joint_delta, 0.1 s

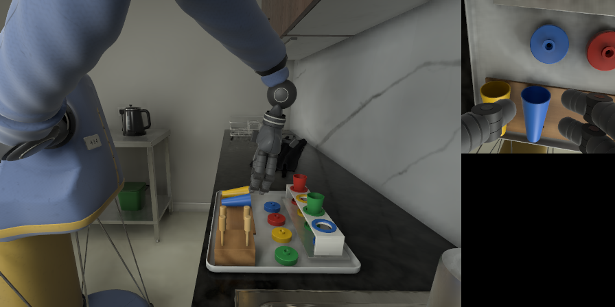R joints 126 38 -119 111 -72 36 -106, 666 -183 954, -20 12 -97, -7 -99 -11, 43, tips 0 -34 177, 15 32 178, -15 32 178. Torso joints 530. Base. Camera 525 -839 1219, 9 96 -26, 100 -9 1

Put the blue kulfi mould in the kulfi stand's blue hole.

R491492496485491526496499t500500500i500500500m500500500
